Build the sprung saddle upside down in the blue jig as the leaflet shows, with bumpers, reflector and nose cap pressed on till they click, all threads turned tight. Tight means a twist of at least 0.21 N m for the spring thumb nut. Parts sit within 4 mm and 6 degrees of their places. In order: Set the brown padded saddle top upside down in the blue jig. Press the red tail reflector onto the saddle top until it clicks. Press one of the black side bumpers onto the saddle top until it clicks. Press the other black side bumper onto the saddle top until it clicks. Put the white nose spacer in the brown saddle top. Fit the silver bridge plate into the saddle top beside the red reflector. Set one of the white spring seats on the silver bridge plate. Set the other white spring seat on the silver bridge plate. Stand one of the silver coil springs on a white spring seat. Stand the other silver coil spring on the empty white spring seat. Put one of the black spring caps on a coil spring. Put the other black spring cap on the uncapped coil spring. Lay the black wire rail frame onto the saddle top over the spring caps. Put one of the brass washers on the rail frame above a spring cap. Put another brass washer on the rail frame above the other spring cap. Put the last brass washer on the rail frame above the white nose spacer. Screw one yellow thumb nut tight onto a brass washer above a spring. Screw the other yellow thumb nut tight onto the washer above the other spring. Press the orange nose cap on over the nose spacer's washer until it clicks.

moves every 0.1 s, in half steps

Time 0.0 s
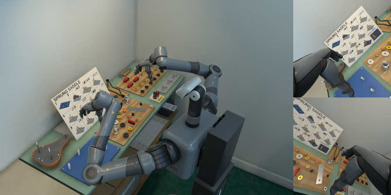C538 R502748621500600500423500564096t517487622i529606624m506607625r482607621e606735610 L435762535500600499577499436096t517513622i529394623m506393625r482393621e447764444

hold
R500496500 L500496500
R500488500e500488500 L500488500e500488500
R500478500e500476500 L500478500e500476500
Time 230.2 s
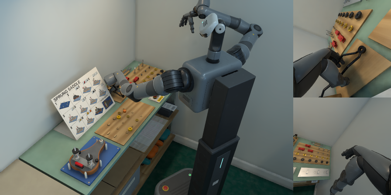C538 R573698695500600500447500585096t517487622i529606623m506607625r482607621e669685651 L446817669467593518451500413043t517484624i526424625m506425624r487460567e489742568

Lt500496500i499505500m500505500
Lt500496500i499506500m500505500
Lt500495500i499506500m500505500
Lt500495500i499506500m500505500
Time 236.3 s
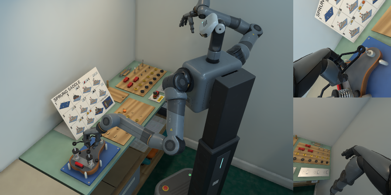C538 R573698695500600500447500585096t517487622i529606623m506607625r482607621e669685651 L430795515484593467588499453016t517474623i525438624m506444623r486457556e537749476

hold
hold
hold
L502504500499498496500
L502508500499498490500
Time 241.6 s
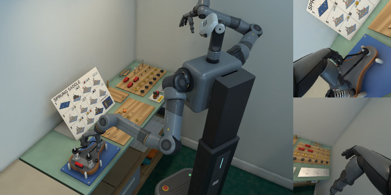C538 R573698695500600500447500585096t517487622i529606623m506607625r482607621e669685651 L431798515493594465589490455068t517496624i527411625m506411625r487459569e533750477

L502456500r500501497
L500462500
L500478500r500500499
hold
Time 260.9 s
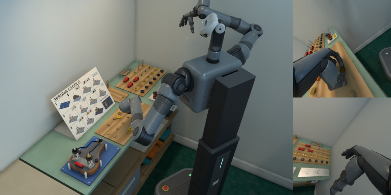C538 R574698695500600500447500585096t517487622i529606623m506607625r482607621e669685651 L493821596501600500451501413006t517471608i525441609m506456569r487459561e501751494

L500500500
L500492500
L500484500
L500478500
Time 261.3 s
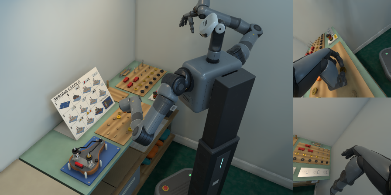C538 R573698695500600500447500585096t517487622i529606623m506607625r482607621e669685651 L493818595501600500451500413006t517471608i525441609m506456568r487459560e501751493

L497474496500498500500t501495498i500505498m500500499r500500499e503496492
L486472484500494500500t501494498i500506498m500499498r500499498
L472472470500492500500t501493497m500500497
L455474452500488500500
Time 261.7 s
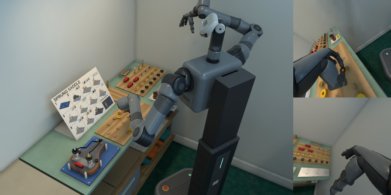C538 R574698695500600500447500585096t517487622i529606623m506607625r482607621e669685651 L488812591501600500455501411006t517471608i525441609m506456566r487458559e501748489

L445476439500484500500m500500498r500500498
L438474430498482500500
L433474426498480500500e518466455
L433474424498480500500e521470461
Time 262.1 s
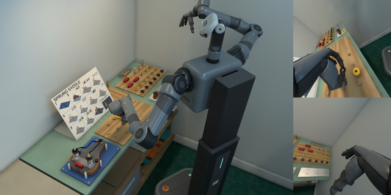C538 R573698695500600500447500585096t517487622i529606623m506607625r482607621e669685651 L474807575501600500469500405006t517471608i525441609m506456564r487458557e504740479

L433474424498480500500
L433474426498482500500
L431474425498482500500
L433474424498480500500
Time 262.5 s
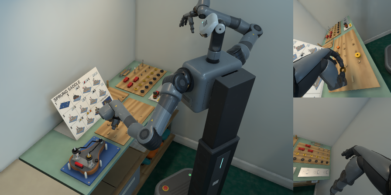C538 R573698695500600500447500585096t517487622i529606623m506607625r482607621e669685651 L459801559501600499483499402006t517471608i525441609m506456564r487458557e508734472

L433474424498480500500
L433474424498480500500
L431474425498480498500
L431474427498480498500
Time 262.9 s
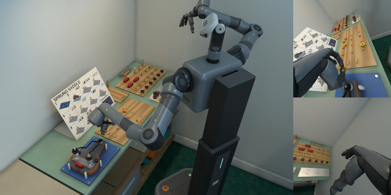C538 R574698695500600500447500585096t517487622i529606623m506607625r482607621e669685651 L444795542502600498498498400006t517471608i525441609m506456564r487458557e510730469

L433474426498480500500
L433474424498480500500
L433472424498480500500
L431472427498480500500
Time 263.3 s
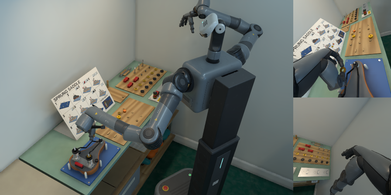C538 R574698695500600500447500585096t517487622i529606623m506607625r482607621e669685651 L430789525502600497513497401006t517471608i525441609m506456564r487458557e509729468

L433474426498482500500
L433474426498482500500e476482505
L438476432498480500500e473482506
L445482439498482500500e475484508
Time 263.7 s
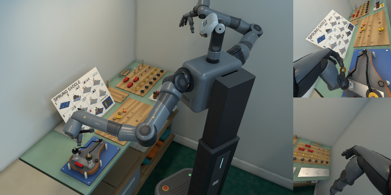C538 R573698695500600500447500585096t517487622i529606623m506607625r482607621e669685651 L415784510503600497528496404006t517471608i525441609m506456564r487458557e504725469

L455490450498486500500e477492511
L472506470
L488520487
L498518498
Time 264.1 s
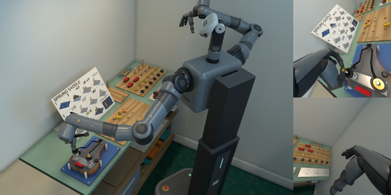C538 R573698695500600500447500585096t517487622i529606623m506607625r482607621e669685651 L410786504503600496532496405006t517471608i525441609m506456564r487458557e500725472

L500510500
L502504500500498502500
hold
hold
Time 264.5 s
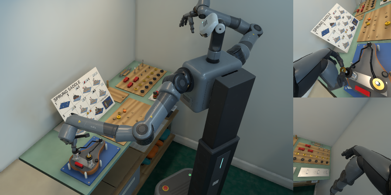C538 R574698695500600500447500585096t517487622i529606623m506607625r482607621e669685651 L410787504502600497533496406006t517471608i525441609m506456564r487458557e501726472

hold
hold
L500502500495500497500
L500504502491500495500
L498506502
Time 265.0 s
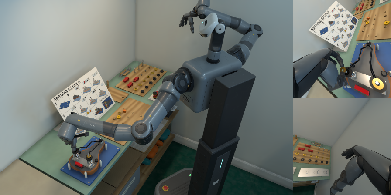C538 R573698695500600500447500585096t517487622i529606623m506607625r482607621e669685651 L410788504505600493532492406006t517471608i525441609m506456564r487458557e499725472

L500508502496500501500
L500504500
hold
L500500500
hold
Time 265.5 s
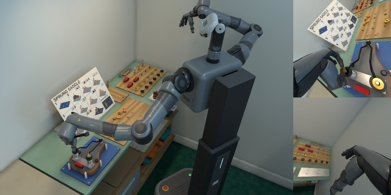C538 R574698695500600500447500585096t517487622i529606623m506607625r482607621e669685651 L410788504504600492532491406006t517471608i525441609m506456564r487458557e499725472

hold
L500510500502500500500
L500518500
L500520500
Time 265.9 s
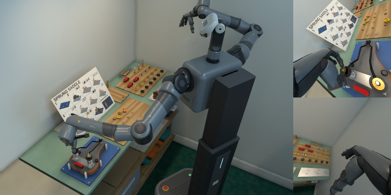C538 R573698695500600500447500585096t517487622i529606623m506607625r482607621e669685651 L410791504504600493532492406006t517471608i525441609m506456564r487458557e499726473

L500514500t502494497i500504498
L500508500t501498499i500502499
Lt500501500i500499500
Lt500502500i500499500
